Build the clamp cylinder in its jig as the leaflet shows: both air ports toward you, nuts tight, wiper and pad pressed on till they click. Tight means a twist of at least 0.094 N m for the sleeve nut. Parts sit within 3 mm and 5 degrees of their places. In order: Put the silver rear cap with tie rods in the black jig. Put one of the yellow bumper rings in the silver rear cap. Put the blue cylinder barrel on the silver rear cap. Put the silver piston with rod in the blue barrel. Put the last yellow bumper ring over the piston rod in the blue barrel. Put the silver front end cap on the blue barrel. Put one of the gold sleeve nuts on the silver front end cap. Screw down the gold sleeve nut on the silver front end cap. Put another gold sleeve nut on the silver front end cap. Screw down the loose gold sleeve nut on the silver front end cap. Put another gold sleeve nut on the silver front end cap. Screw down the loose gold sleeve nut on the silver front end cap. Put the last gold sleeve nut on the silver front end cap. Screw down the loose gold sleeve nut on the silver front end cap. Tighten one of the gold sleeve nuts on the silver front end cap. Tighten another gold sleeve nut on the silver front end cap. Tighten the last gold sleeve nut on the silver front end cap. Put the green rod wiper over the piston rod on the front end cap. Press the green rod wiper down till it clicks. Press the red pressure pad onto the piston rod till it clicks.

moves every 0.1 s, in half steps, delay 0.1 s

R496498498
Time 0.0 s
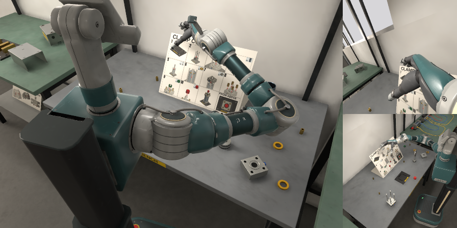C542 R501610490426550545532467589096t515488623i521606624m504606625r487607622l472604602e570629383

hold
R496496498500500504500
R492492496498498510500
R488488492494498518500
R486482490492496526500e504492494
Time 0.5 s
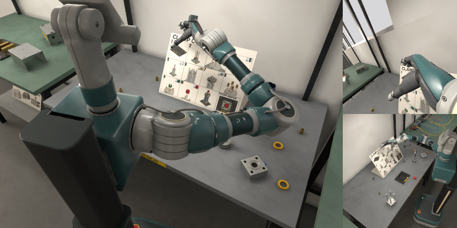C542 R501609489423547544533469589096t515488623i521606624m504606625r487607622l472604602e570629383

R484474488491494532500e506490492
R484466486489494540500e504490494
R484462484485494548500e504494492
R486454482481492554500e506490490
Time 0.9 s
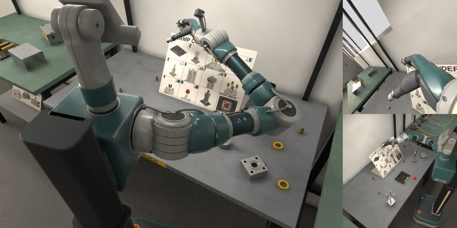C542 R498603487412530538535485592096t515488623i521606624m504606625r487607622l472604602e571628382

R488450480479492562500e504490492
R492442480477490568500e504490492
R496436480473490574500e506490488
R504432482469488579500e506488488
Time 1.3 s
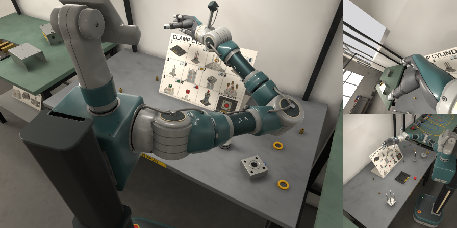C542 R496589482405489529527518594096t515488623i521606624m504606625r487607622l472604602e572625380

R512428482467488585500e506486488
R522428486463486589500e504490490
R532426489460484593500e506490486
R542428493458482599500e506488486
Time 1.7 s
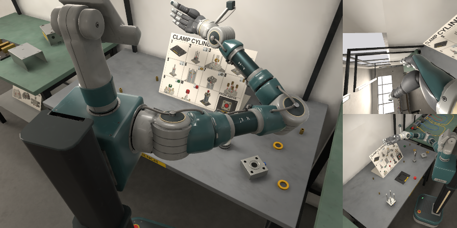C542 R502573480424442530495550586096t515488623i521606624m504606625r487607622l472604602e573622377

R550436495456482603500e506490484
R558442499454480607500
R566450503452478609500
R570462507452478611500
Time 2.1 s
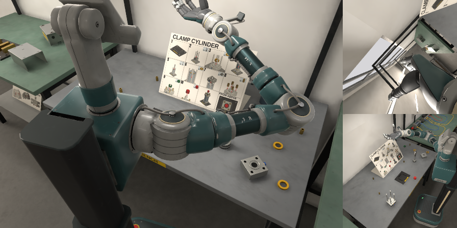C542 R514561480467416544450555567096t515488623i521606624m504606625r487607622l472604602e574620375

R574474509452478613500
R572488509454476617500
R572500509454476619500
R566514509454478619500
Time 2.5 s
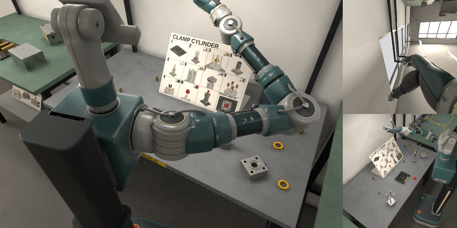C542 R534558484527438574408507539096t515488623i521606624m504606625r487607622l472604602e576616371

R558522507456478619500
R550532505458480619500
R542538501458482619500e504490480
R532542497460484617500e504482478
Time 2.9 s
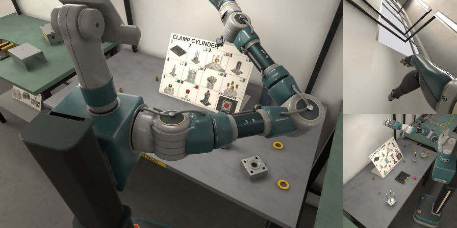C542 R546567486543496590424444534096t515488623i521606624m504606625r487607622l472604602e577615367

R522544490462488613500e504484476
R518540484464490611500e504488476
R516532478468490607500e504490472
R514522472472492606500e507490468
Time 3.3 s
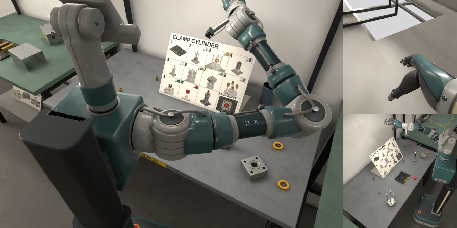C542 R549576484522541589471416546096t515488623i521606624m504606625r487607622l472604602e577612364

R508514470476494602500e505490466
R504512470476496596500
R502508470479498590500
R499504468479498584500
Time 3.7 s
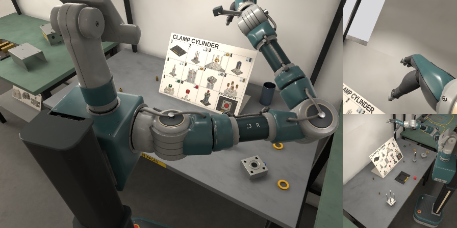C542 R550580478477558579532428562096t515488623i521606624m504606625r487607622l472604602e578611357

R497502468479498578500
R494498470481500572500
R494496474483500566500
R494494476485500558500
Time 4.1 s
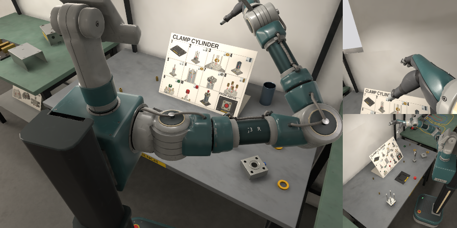C542 R549580472451550572558458569096t515488623i521606624m504606625r487607622l472604602e578610353

R494496478485500552500
R492496480487500544500
R494496482489500536500
R494496486492500528500
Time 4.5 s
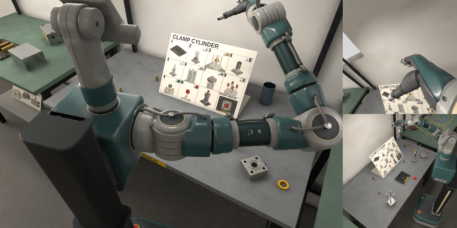C542 R548579468436537567568487572096t515488623i521606624m504606625r487607622l472604602e578610350

R494496488494500522500
R494496492496500514500
hold
hold
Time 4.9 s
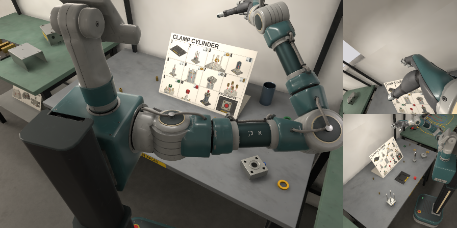C542 R547578466431531566569500572096t515488623i521606624m504606625r487607622l472604602e578610349

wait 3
R494498498
hold
R494498498
hold
hold
R496498498 B500503498
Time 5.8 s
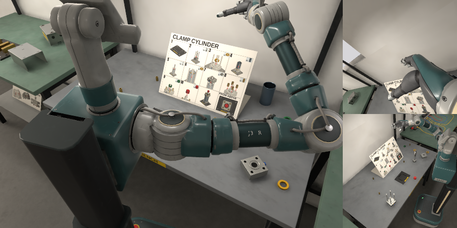C542 R547578466431531566569500572096t515488623i521606624m504606625r487607622l472604602e578610349

B499512492
B497526482
B496541472
B496554464
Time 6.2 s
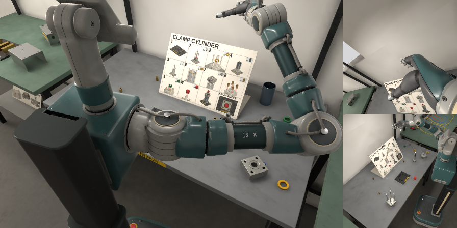C542 R545578464433531568571500570096t515488623i521606624m504606625r487607622l472604602e574610347

B496562459
B495565457
B495564457
B496559460
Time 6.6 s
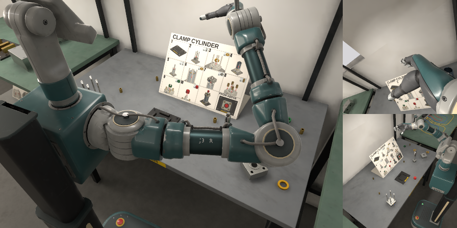C542 R532578459441531575579499562096t515488623i521606624m504606625r487607622l472604602e550610340

B497551465
B497539473
B498525483
hold
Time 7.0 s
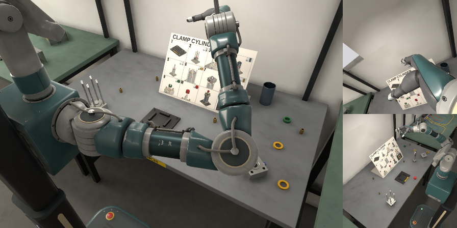C542 R522578456449531580584500554096t515488623i521606624m504606625r487607622l472604602e525610334

hold
hold
hold
hold
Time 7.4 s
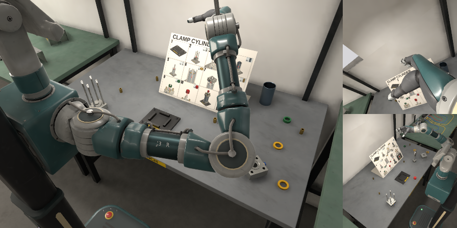C542 R524579455449531580584500554096t515488623i521606624m504606625r487607622l472604602e525610334

hold
hold
hold
hold
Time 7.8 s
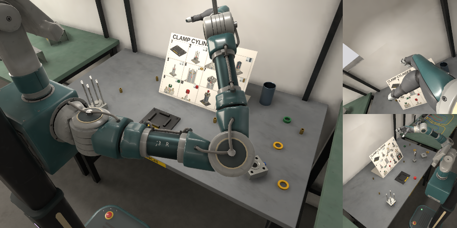C542 R523578456449531580584500554096t515488623i521606624m504606625r487607622l472604602e525610335

R496498500
Ri501500500r500489501l500498501
Ri502500500m501500500r500458494l502476507
Ri502500500m502500500r502437467l506446496
Rm502500500r503451448l507440468
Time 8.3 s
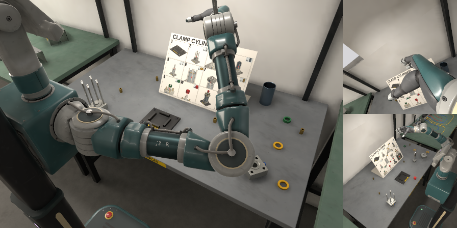C542 R523578456449531580584500554096t515488623i522605624m504606625r487588622l472597606e525610335

Rr502479458l505463455
Rl501490466
hold
Ri500498501r500501495l500501494
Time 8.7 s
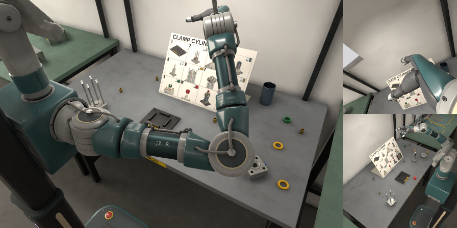C542 R523578456449531580584500554096t515488623i523606624m506606625r490539571l479538566e525610335

R488500502500496498500t500501500i500496501
R478502504498492498500t500509503i500493502m500495501r500500497
R456510511496482496500t500502501i501498500m500497500r500500499
R436518517492472496500t500507502i500498500m500498500
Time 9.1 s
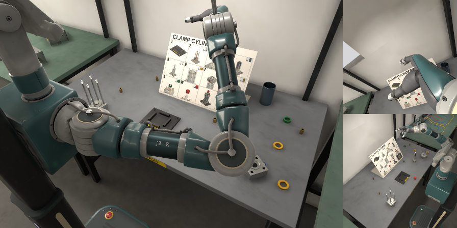C542 R520579456446532578582499557094t515492624i523600626m506604626r490540566l478539560e526610336

R414530525490462492500t500515502i500494501m500495500r500500498l501501498
R400538528490454490500t500499500i500501500m500498500r500500501l500501500
R391546530490450488500r500500501
R389550530490450488500i500504499r500500501l500500501
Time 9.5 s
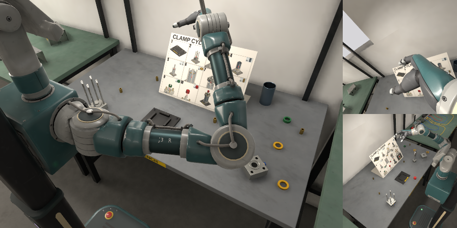C542 R503586460430540558564499577087t515497626i524599626m506600626r490540566l479539559e528613346

R390554528492452486500t500497499e505514566
R390556528492452486500m500501500
R392558528494452486500
R393560530496454486500
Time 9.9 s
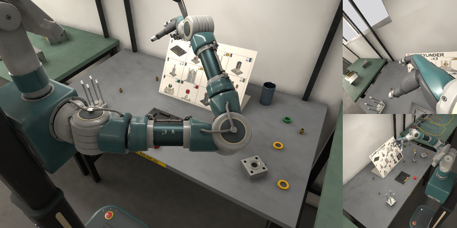C542 R483596464420549534538499592094t515492624i524601625m506601626r490540566l478539560e528615356

R393564530496454486500
R392564528498454486500
R394564526498454484500e478526592
R396568526500456484500e475520588
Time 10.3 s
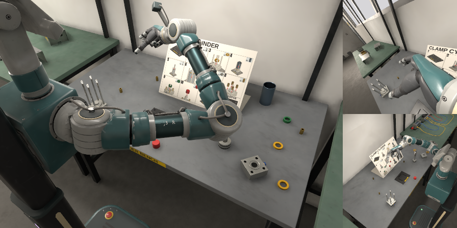C542 R460610470419558502502499600094t515492624i524601625m506601626r490540566l478539560e525623379

R396568526502456486500
R396572524502456486500
R398576524504458486500
R402578524504460486500
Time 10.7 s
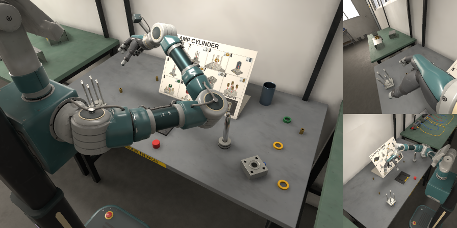C542 R440625474428567479472500596094t515492624i524601625m506601626r490540566l478539560e516628397

R406582522506462488500
R408584520506462488500
R412588519506464490500e437530565
R416592519506466490500e435530559
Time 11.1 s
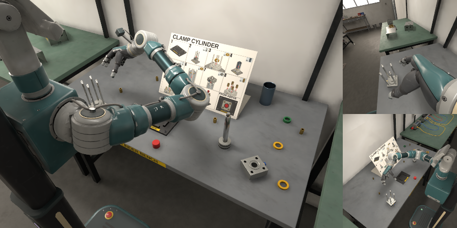C542 R422642478442573464446500584094t515492624i524601625m506601626r490540566l478539560e504634412

R426600517506470492500e435536547
R434604513508474492500e437542537
R446602509506478494500e446542523
R460594507504484496500e454538517
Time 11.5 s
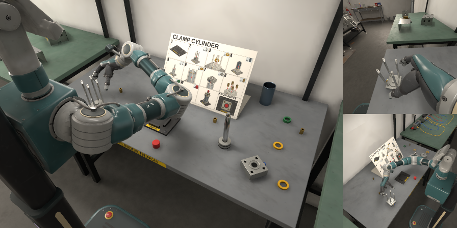C542 R409660481453577456432500573094t515492624i524601625m506601626r490540566l478539560e494640419

R474574506504490498500
R486552502
R492528500502498498500
hold
